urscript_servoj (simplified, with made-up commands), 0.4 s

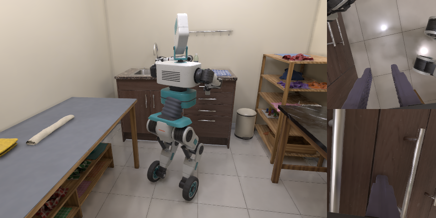R joints 69 -3 -90 36 -135 23 128, 751 73 719, 72 38 -58, -51 -27 -82, 0. L joints 98 34 -86 106 98 -92 6, 433 105 882, 3 -7 -100, -92 -40 0, 40. Torso joints 241. Base. Camera -1263 -846 1351, 74 57 -35, 60 -80 -2
right: servoj([1.2058, -0.0603, -1.5788, 0.6366, -2.3492, 0.3991, 2.2272])
right: rq_move(255)
left: servoj([1.7098, 0.5991, -1.5008, 1.8468, 1.7120, -1.6078, 0.1024])
left: rq_move(175)
set_torso([0.241])
set_base([0.000, 0.000, 0.0000])

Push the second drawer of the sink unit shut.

right: servoj([1.1998, 0.1603, -1.5848, 1.0681, -2.5614, 0.5833, 2.4804])
set_base([0.000, 0.000, 0.0002])
